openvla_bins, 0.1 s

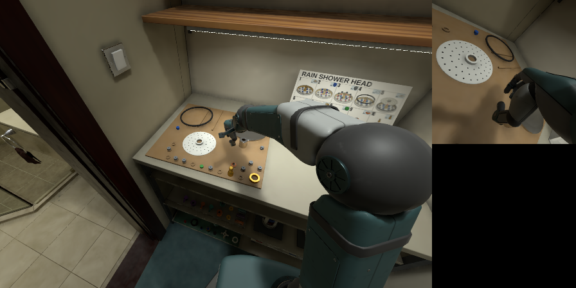R 61 -17 744, 3 69 72, -26 -69 67, 14, tips 17 27 106, 17 67 108, 6 44 74. Base. Camera 581, 0 -70 -72

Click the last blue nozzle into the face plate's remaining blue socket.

112 122 134 127 125 125 36 128 128 128 128 128 128 128 128 128 128 128 128
